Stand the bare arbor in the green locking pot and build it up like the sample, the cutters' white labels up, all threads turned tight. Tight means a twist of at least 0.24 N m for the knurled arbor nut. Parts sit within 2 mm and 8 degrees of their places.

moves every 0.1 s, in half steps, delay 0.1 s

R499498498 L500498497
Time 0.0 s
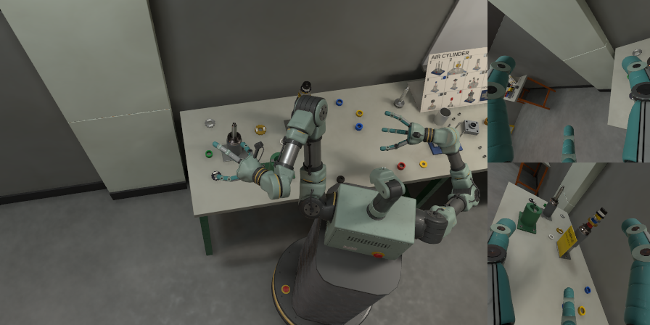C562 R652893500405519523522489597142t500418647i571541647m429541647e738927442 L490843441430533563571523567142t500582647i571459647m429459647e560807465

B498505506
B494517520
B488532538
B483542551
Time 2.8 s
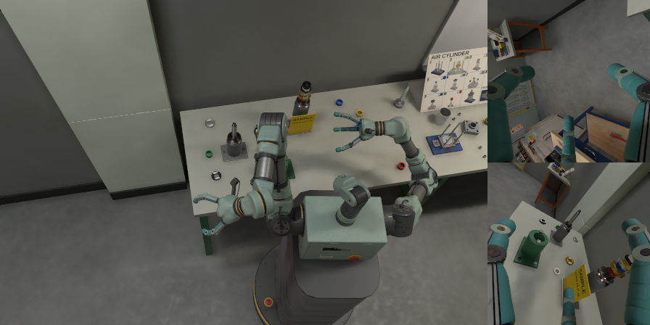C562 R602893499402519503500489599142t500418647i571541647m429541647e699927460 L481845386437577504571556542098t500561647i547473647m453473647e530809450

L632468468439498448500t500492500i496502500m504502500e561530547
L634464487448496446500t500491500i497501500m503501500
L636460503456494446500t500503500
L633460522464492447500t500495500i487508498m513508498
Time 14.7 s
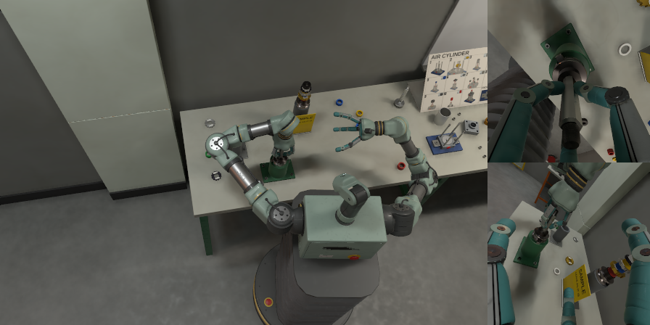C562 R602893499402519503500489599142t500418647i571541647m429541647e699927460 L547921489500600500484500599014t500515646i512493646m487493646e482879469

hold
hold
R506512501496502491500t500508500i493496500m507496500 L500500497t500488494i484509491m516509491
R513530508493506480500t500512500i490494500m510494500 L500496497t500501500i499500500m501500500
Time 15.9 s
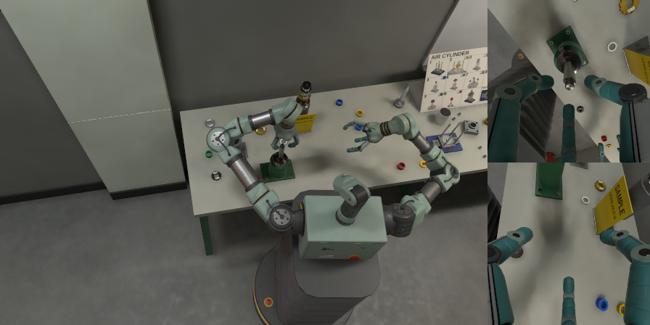C562 R630924507435576511529511595090t500442647i544525647m456525647e714907455 L545895489499600502480497598055t500536646i531482646m469482646e483860467

R627560501475538452500t500508500i490494500m510494500 L399410507508456501500
R628554496476540453500t500508500i490494500m510494500e530466473 L377432511507448500500
R629548487478540457500t500508500i491495500m509495500e528470470 L363450513510444500500e438470412
R630544482479540458500t500512500i495497500m505497500e528474467 L359460514514442502500
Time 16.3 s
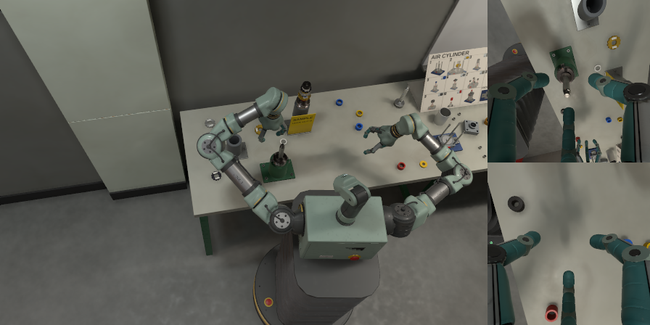C562 R655936507463592510556513582065t500453647i532518647m468518647e721900449 L524881491497600507450492587060t500538647i533481646m467481646e472851452

R633540475481542460500t500512500i496498500m504498500 L359466511530444508500e443488408
R632540471482542461500t500505500 L365470509545448514500e444504410
R621540466482540466500t500507498i488493496m512493496 L377470508555456517500
R607540464486534471500t500504500i499500500m501500500 L393470506551466515500
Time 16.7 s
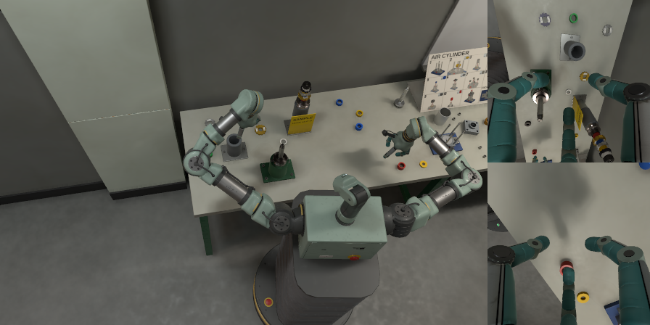C562 R680944502489599505577506563048t500463646i526515646m474515646e727896442 L498875494486595528426471561060t500538647i533481646m467481646e461851434

R578538471489526478500t500508498i492495497m508495497 L416474507537478510500
R552534479492518486500t500501501i505503502m495503502 L439478505522486506500
R525522490i505503501m495503501 L467486502511492505500
R511508495
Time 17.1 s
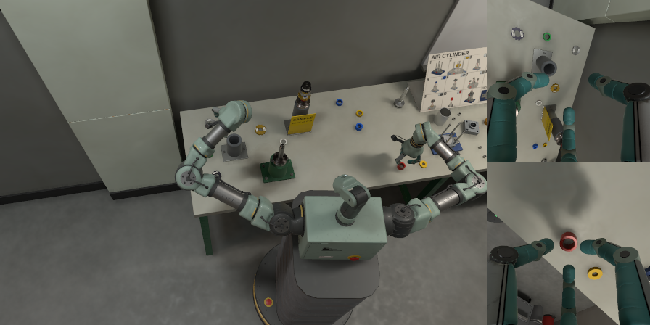C562 R692951497499600500585501552045t500468646i526515646m474515646e729896437 L485871496477588543422458546060t500538647i533481646m467481646e457855427

R502498496500500497500 L499496498
hold
hold
R499498498
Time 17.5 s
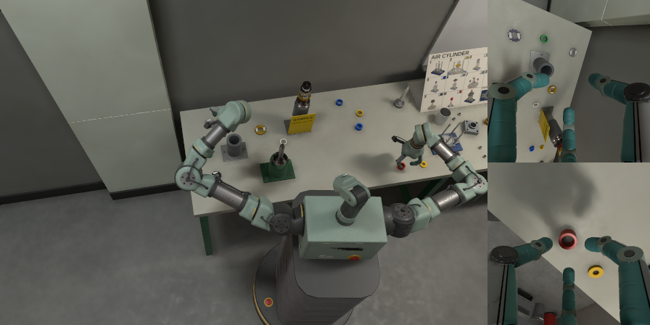C562 R692951497500600500585499552050t500467647i529517646m471517647e729896437 L485871496477587543422457545060t500538647i533481646m467481646e457855427

L500498497
R499498498
R499496498 L500500497
hold
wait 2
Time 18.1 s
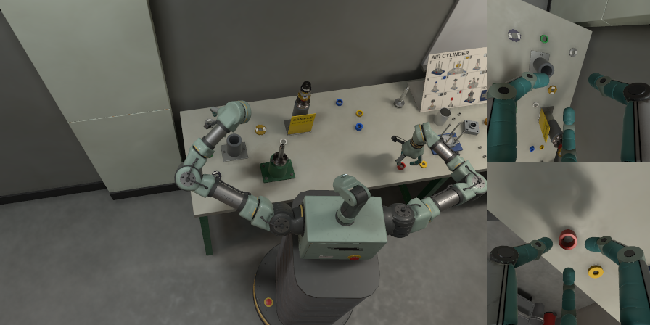C562 R692951497500600500585499552050t500467647i529517646m471517647e729896437 L485872496477587543422457545060t500538647i533481646m467481646e457855427

R501518494
R503538490
R503556490500500503500
R502560493
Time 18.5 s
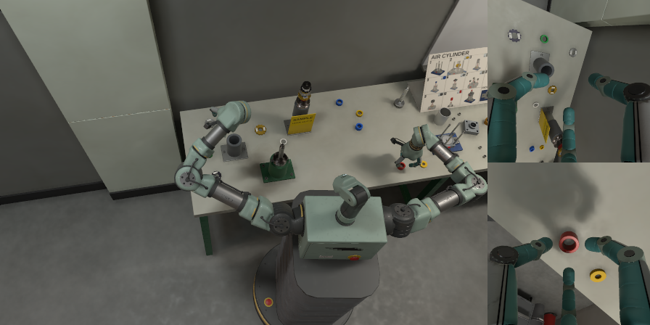C562 R692957496500600500585500552050t500467647i529517646m471517647e729898436 L485872496477587543422457545060t500538647i533481646m467481646e457855427

R502554496
R500542497
R500522497
R499508498
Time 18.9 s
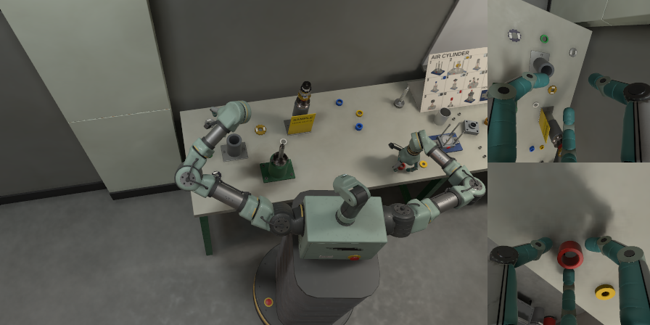C562 R692964496499600500586500552050t500467647i528516646m471516646e729901436 L485872496477587543422457545060t500538647i533481646m467481646e457855427

hold
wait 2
R500500497t500504500i497498501m503498501
R500494497
R500492497t500501500i500499500m501500500
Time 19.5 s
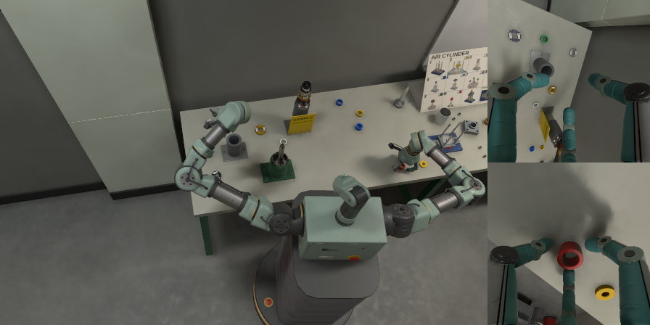C562 R692964496499600500585500552047t500469647i528516647m472516647e729901436 L485872496477587543422457545060t500538647i533481646m467481646e457855427

R500494497500500500500t500512496i484491494m516491494
Rt500501500i499499500m502499500 L499496496
Rt500498501
R499496498m495503502
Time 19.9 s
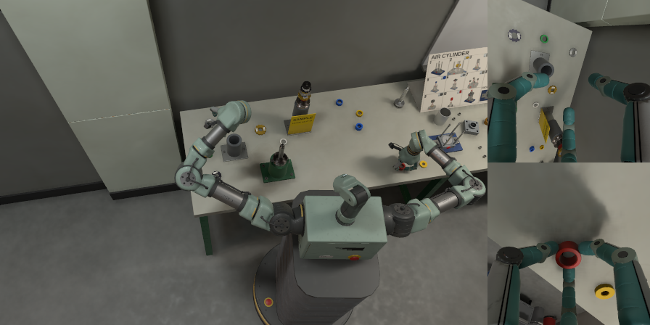C562 R692964496500600500585500552034t500474646i522512646m479513645e729901436 L485872496477587543422457545060t500538647i533481646m467481646e457855427

hold
Rm499500500
Rt500505500i495497500m504497500
hold
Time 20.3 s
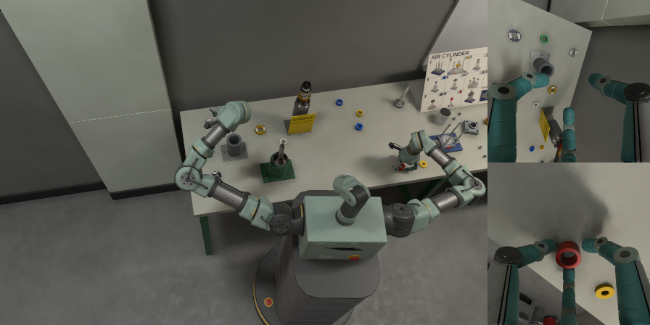C562 R692964496500600500585500552039t500472647i524514647m476514647e729901436 L485872496477587543422457545060t500538647i533481646m467481646e457855427

Rt500505500i495497500m504498500
Rt500505500i495497500m504498500
Rt500501500i495497500m501500500
Rt500505498i493496497m507496497
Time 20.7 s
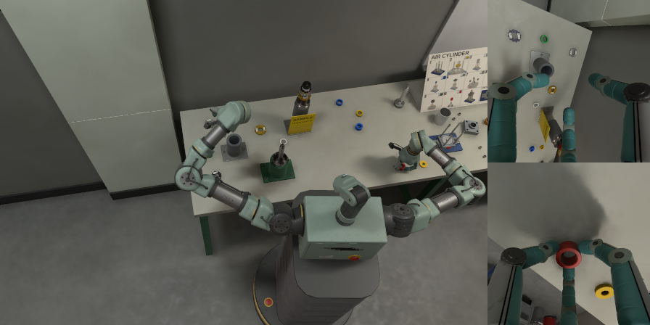C562 R692964496499600500585500552031t500477647i520511648m479512647e729901436 L485872496477587543422457545060t500538647i533481646m467481646e457855427

Rt500511495i486492492m514492493
Rm514492493
hold
hold
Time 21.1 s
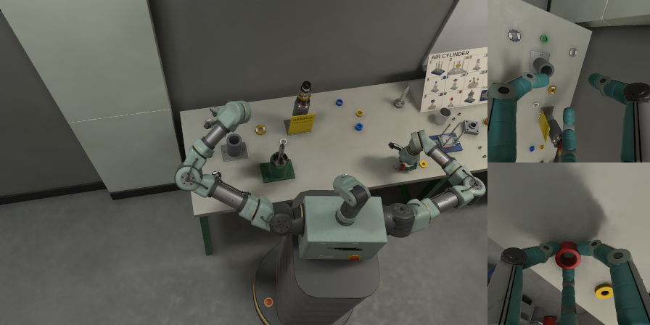C562 R692964496500600500585500552028t500478646i518511646m480511646e729901436 L485872496477587543422457545060t500538647i533481646m467481646e457855427

hold
Rt500511495m514492493
R500496497i487492493m515492493
Rt500512495i487491493
hold
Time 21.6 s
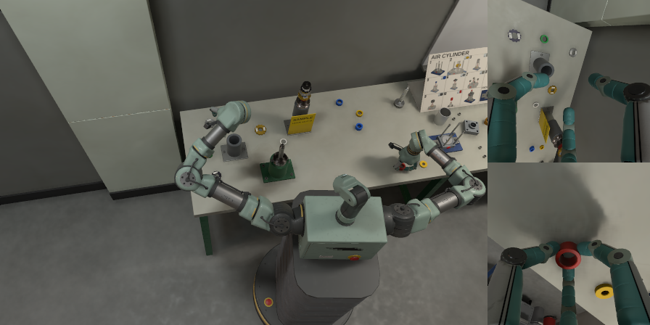C562 R692964496499600500585500552028t500478646i518511646m480511646e729901436 L485872496477587543422457545060t500538647i533481646m467481646e457855427

Ri486491493m516491493
Ri486490492m516491492
Rt500513494i485490492
R500494497m517491492
R499478498
R493456498503502498500t500514494i484490491m517490491
R472434496512504496500
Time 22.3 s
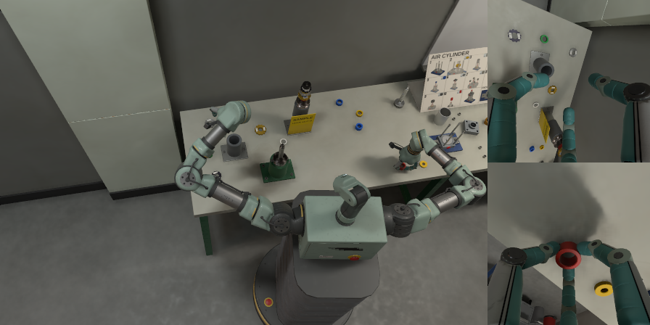C562 R692960496500600500586500552028t500478646i518511646m480511646e729899436 L485872496476587543422457545060t500538647i533481646m467481646e457855427

R445418493524504492500i483489491m518490491
R413412489542506489500i483489490
R392414487555508487500
R381420486558510495500
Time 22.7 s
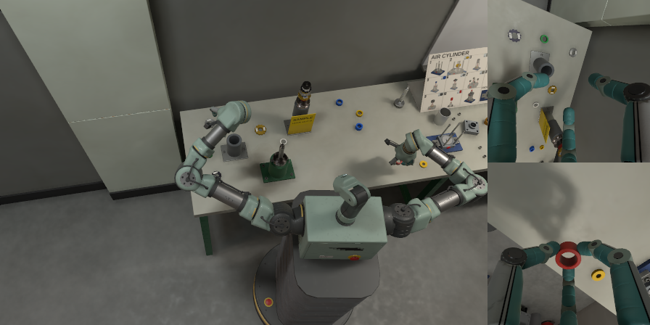C562 R678945495507597523587483546027t500478646i518511646m480511646e729896438 L485871496476587543422457545060t500538647i533481646m467481646e457855427

R377424488552510504500
R374428490535508514500
R372432492517508520500e435472602
R372434492505508524500e421458605
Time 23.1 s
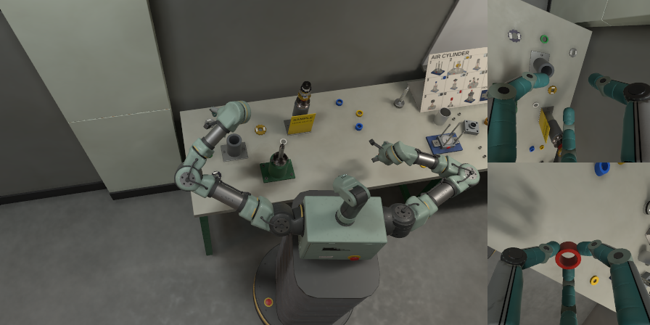C562 R655932494503588547591478536027t500478646i518511646m480511646e720894453 L485872496476587543422457545060t500538647i533481646m467481646e457855427

R371436490500508524500e413448601
R370438491496508525500e404456595
R370440491496508525500e401452585 Le500502503
R370440491494508526500e392460576
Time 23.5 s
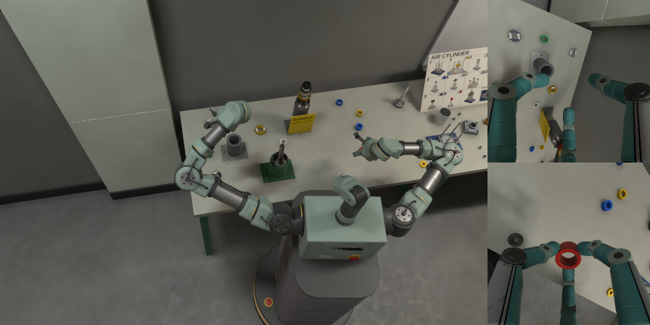C562 R630920493492588546595492531027t500478646i518511646m480511646e703884471 L485872496477587543422457545060t500538647i533481646m467481646e457855427

R370442491494508526500
R367444491493508525500e386470561
R368446492493508525500e382466549
R367448491492508523500
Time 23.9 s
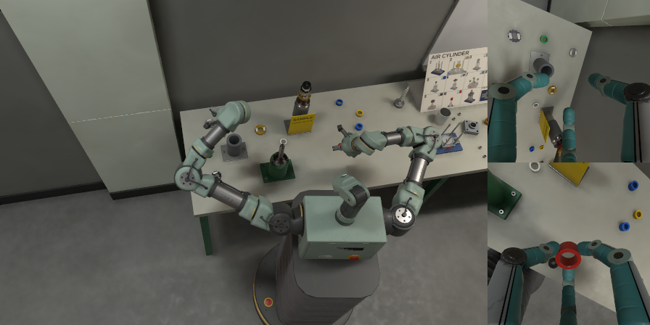C562 R605910492481588543596508525027t500478646i518511646m480511646e681877483 L485872496477587543422457545060t500538647i533481646m467481646e457855427

R367450491491508521500
R366450493482508513500i484488491m518489490
R368452495472508503500e360472518
R375456495463508490500
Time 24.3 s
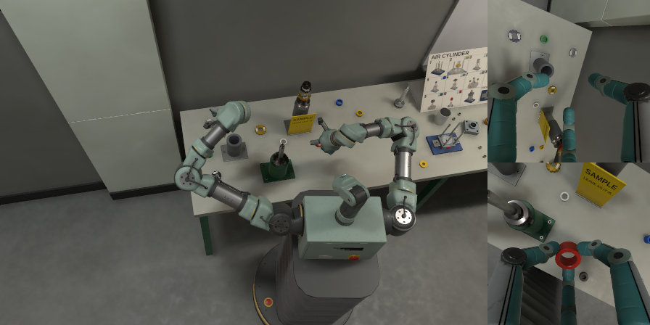C562 R579901491476591535597519518027t500478646i518510646m480511646e657871488 L485872496477587543422457545060t500538647i533481646m467481646e457855427

R385462495456506480500
R393466496457506475500
R398472495464506474500
R403478496471506477500
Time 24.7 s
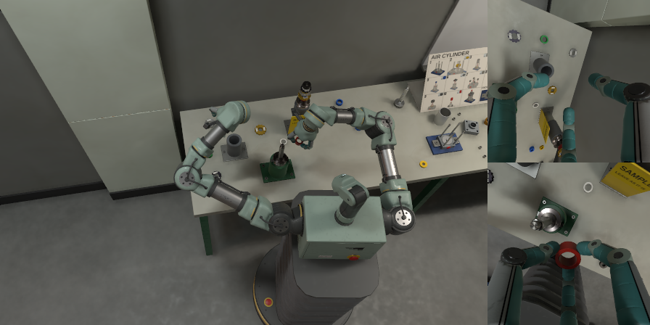C562 R559896489492599509599507510027t500478646i518510646m480511646e630860484 L485872496477587543422457545060t500538647i533481646m467481646e457855427

R420492496481506484500
R443500497491504491500e420494469
R473504497498502497500
hold
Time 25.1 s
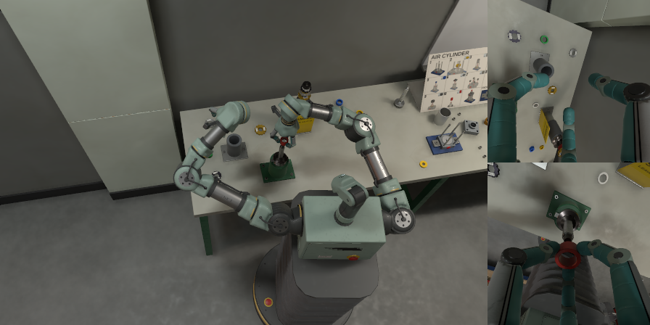C562 R546895489500600500600500507027t500478646i518510646m480511646e613856478 L484872496477587543422457545060t500538647i533481646m467481646e457855427

hold
hold
R500496497501500502500
R500500497t499515493i484489491m518490491
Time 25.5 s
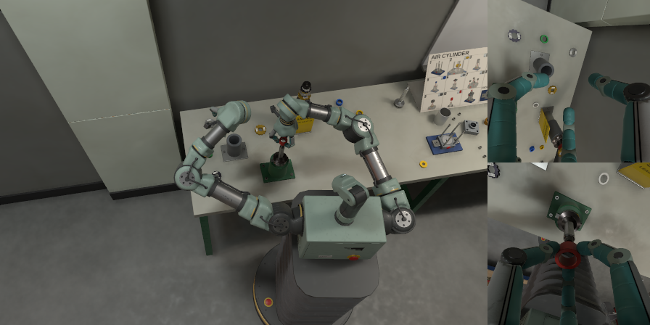C562 R546895489500600500600500507027t500478646i518510646m480511646e613857478 L485872496477587543422457545060t500538647i533481646m467481646e457855427

R502512499
R504526502
R504536502
R503538500
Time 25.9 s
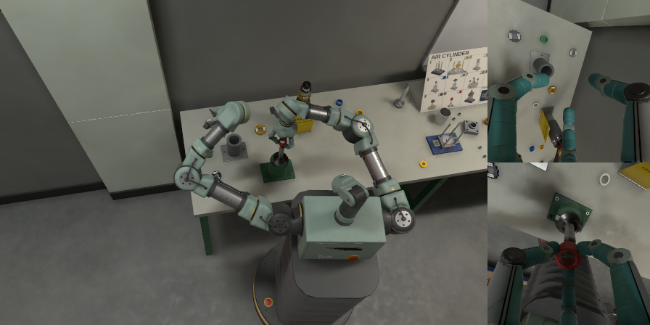C562 R546900490500600500600500507027t500478646i518510646m480511646e614860479 L485872496477587543422457545060t500538647i533481646m467481646e457855427

R503534498
R503530498
R503536498
R502546496
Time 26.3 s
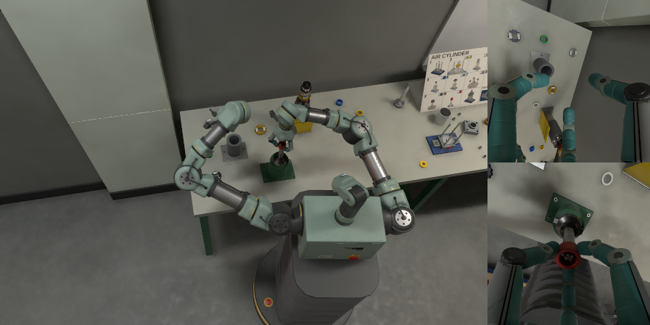C562 R546906490500600500600500507027t500478646i518510646m480511646e615865481 L485872496477587543422457545060t500538647i533481646m467481646e457855427

R502558499
R500564497
R500566497e496558508
R500560497
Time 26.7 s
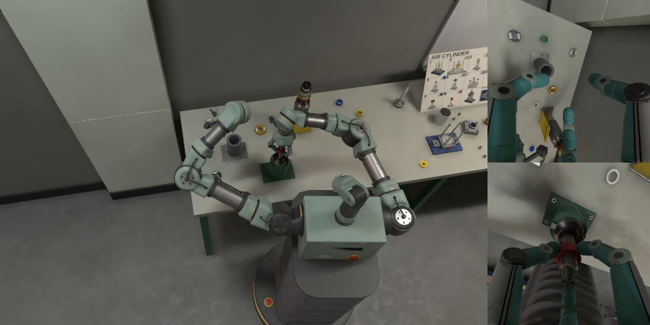C562 R546918490500600500600500507027t500478646i518510646m480511646e615874483 L485872496477587543422457545060t500538647i533481646m467481646e457855427

R500548497
R500536497
R502518499
hold
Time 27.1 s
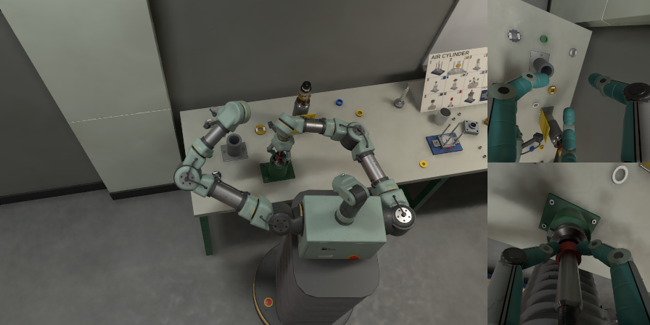C562 R546926490500600500600500507027t500478646i518510646m481511646e615880484 L485872496477587543422457545060t500538647i533481646m467481646e457855427

R503498498
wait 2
Rt500510496i488492494m513492494 Lt500505500i505497500m495497500
R502494499t500503499i496498499m504497499 Lt500507500i506496500m494496500
R502476499t500499500i501500500m499500500 Li505497500m495497500
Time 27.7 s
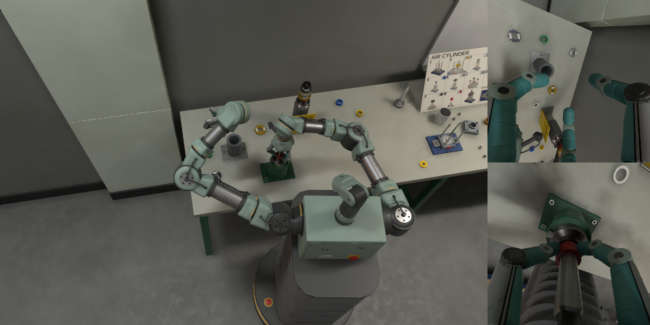C562 R546926490500600500600500507028t500478646i518511646m480511646e616880484 L485872496477587543422457545065t500541647i535480646m465480646e457855427

R500454497t500498500i502501500m498501500
R502426496t500497499i503501499m498502499
R502406496t500496500i504502500m497502500 L503498498
R503394498t500488500i512507500m489507500 L512512506499500498500
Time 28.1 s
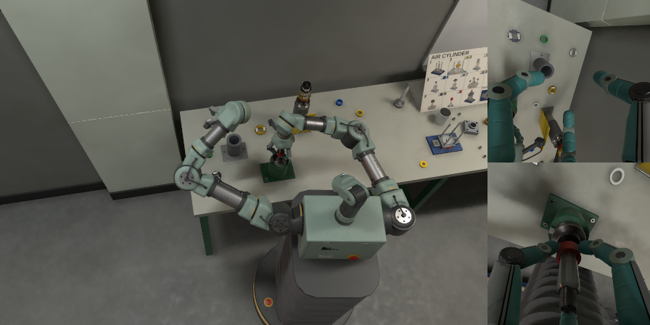C562 R546917490500600500600500507034t500475646i521512646m478513646e615871483 L485872496477587543422457545073t500545646i538478646m461478646e457855427

R506388498t500489501e489422478 L523532521
R524384500503504500500t500492500m493504500e506422481 L539558541496502495500
R548384505506508501500e529422486 L551578557498502494500
R585400515506514501500e566432499 L562590568501504492500
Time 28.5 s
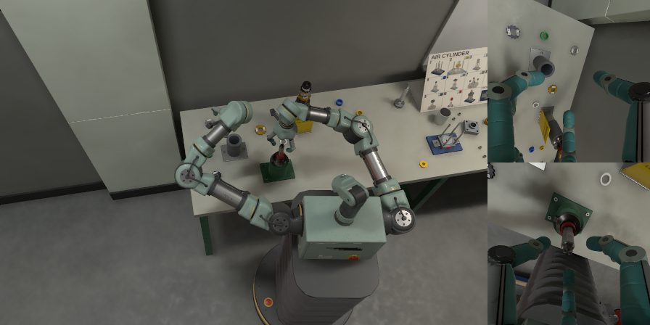C562 R548896490500600501600500506058t500463646i532518646m468519646e617856479 L489879501479588541421459546073t500545646i538478646m461478646e458858434

R616422520503518500500e596450509 L571596574509506491500
R636444524497520500500e614466513 L573600576512506489500
R644458524494522499500e620480512 L574600577515506489500
R644468524494524499500 L571600577512504489500
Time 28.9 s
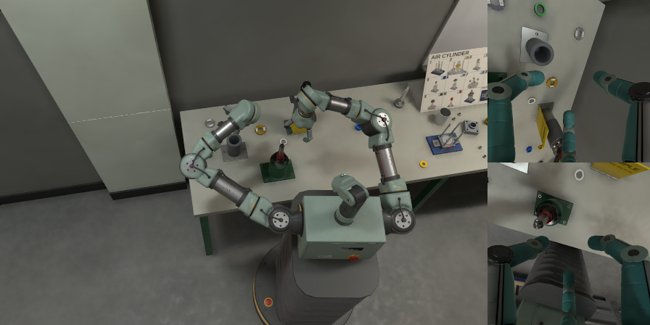C562 R569883494499600503600501494059t500463646i532519646m467519646e638848482 L502898516485588546420462547073t500545646i539478646m461478646e462868445

R644474524496524501500 L571600577507504490500
R646478524497526500500 L569602578499504491500
R646480524500526500500 L568602576486504491500
R640482522507524500500 L562600571467504492500
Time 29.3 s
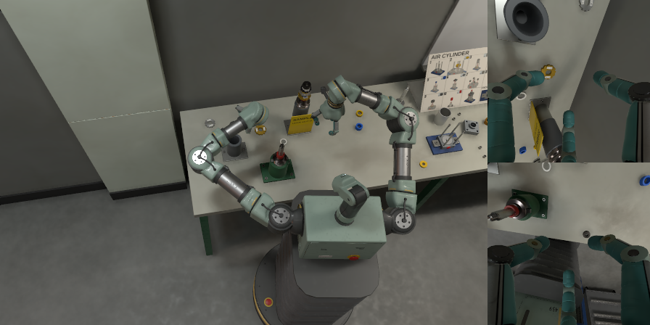C562 R596878499499600500598501478059t500463646i532519646m467519646e662846480 L515917530491588547419466548073t500545646i539478646m461478646e470878458

R630484522514520499500 L554596564451502491500
R623484519527518500500 L547590555447502492500
R621482516541518502500 L537588544450500492500
R621482513551518502500 L528582532458500493500
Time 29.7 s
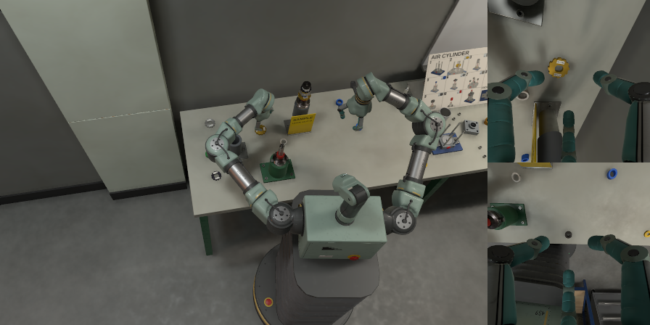C562 R620876504499599512594505466059t500463646i532519646m467519646e683846473 L525936542497598519419487557073t500545646i539478646m461478646e488883474

R618480513554516503500 L519570519469500495500
R610480511550512503500 L510554507483502497500
R589480510536508501500 L504530502
R562484507520506500500
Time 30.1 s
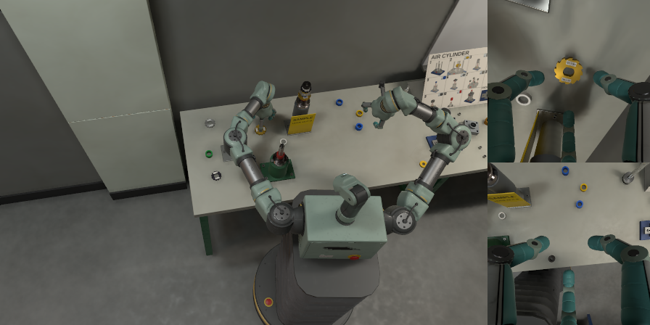C562 R644872508499589546590521461059t500463646i532519646m467519646e703850462 L528950545500600500419500558073t500545646i539478646m461478646e499888480

R531490505
hold
R499498498500500500500
hold
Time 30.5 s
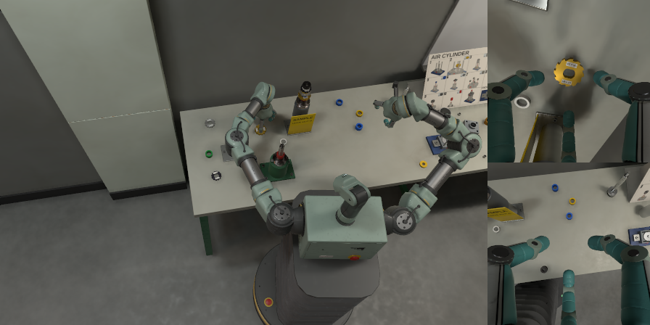C562 R648871509500587549589522461059t500463646i532519646m467519646e706851459 L528950545500600500419500559073t500545646i539478646m461478646e499888480

hold
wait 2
L498496497
hold
hold
